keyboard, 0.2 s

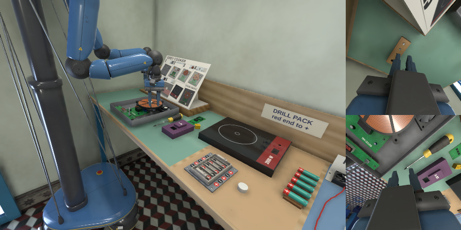R -77 324 816, 0 100 -1, 98 0 19, 31. L -186 346 1320, -1 100 -1, -42 -1 -91, 18. Base. Camera 1295, 3 43 90, 100 -7 0

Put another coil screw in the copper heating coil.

L> a2 f14 w11 e3
